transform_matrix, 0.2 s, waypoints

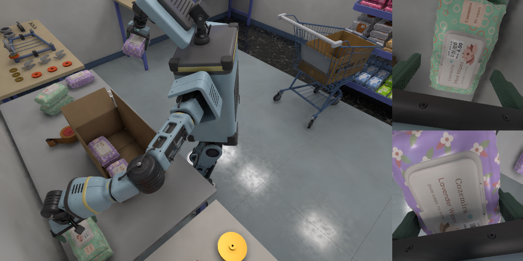R 446 -287 426, 30 0 -95, 95 0 30, 97. L 364 690 179, 0 -1 -100, 64 77 0, 110. Base. Camera -146 945 1098, 13 -67 -73, -98 -19 -1
right matrix: -0.003 0.953 0.302 0.446 1.000 0.003 0.000 -0.287 -0.001 0.302 -0.953 0.426; gripper: 0.097
left matrix: -0.766 0.643 0.002 0.364 0.643 0.766 -0.006 0.690 -0.005 -0.003 -1.000 0.179; gripper: 0.110
base: 0.000 0.000 0.000

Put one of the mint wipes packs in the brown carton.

right matrix: -0.003 0.953 0.302 0.445 1.000 0.003 0.000 -0.287 -0.001 0.302 -0.953 0.428; gripper: 0.093
left matrix: -0.765 0.643 0.005 0.364 0.643 0.765 -0.005 0.690 -0.007 0.000 -1.000 0.172
